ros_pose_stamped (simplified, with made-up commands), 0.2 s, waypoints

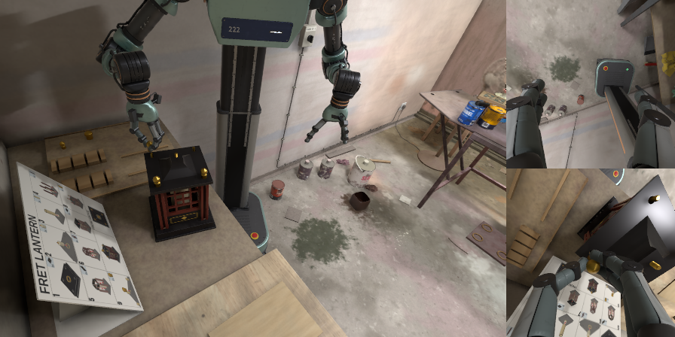R 374 -340 1118, 3 5 -100, 47 88 5, 4, tips 0 -11 145, 12 7 146, -12 12 146. L 270 286 1055, 0 0 -100, 0 -100 0, 126, tips 0 75 145, 12 -74 147, -12 -74 147. Base. Camera 1089 -194 1669, -72 19 -67, 15 98 11
right_pose: {position: {x: 0.3741, y: -0.3397, z: 1.1176}, orientation: {x: 0.241, y: 0.970, z: 0.026, w: 0.007}}
right_gripper: {position: 0.0035}
right_thumb: {thumb_x: 0.0000, thumb_y: -0.0112, thumb_z: 0.1448}
right_index: {index_x: 0.0115, index_y: 0.0068, index_z: 0.1463}
right_middle: {middle_x: -0.0115, middle_y: 0.0121, middle_z: 0.1459}
left_pose: {position: {x: 0.2700, y: 0.2857, z: 1.0554}, orientation: {x: -1.000, y: 0.001, z: 0.001, w: 0.000}}
left_gripper: {position: 0.1261}
left_thumb: {thumb_x: 0.0000, thumb_y: 0.0751, thumb_z: 0.1454}
left_index: {index_x: 0.0115, index_y: -0.0741, index_z: 0.1465}
left_middle: {middle_x: -0.0115, middle_y: -0.0741, middle_z: 0.1465}
base: {forward: 0.0000, left: 0.0000, turn_left: 0.000}

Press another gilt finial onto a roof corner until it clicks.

right_pose: {position: {x: 0.3741, y: -0.3383, z: 1.1142}, orientation: {x: 0.241, y: 0.970, z: 0.026, w: 0.007}}
right_gripper: {position: 0.0000}
right_thumb: {thumb_x: 0.0000, thumb_y: -0.0015, thumb_z: 0.1408}
right_index: {index_x: 0.0115, index_y: 0.0027, index_z: 0.1448}
right_middle: {middle_x: -0.0115, middle_y: 0.0014, middle_z: 0.1412}
left_pose: {position: {x: 0.2699, y: 0.2860, z: 1.0553}, orientation: {x: -1.000, y: 0.001, z: 0.001, w: 0.001}}
base: {forward: 0.0000, left: 0.0000, turn_left: 0.001}
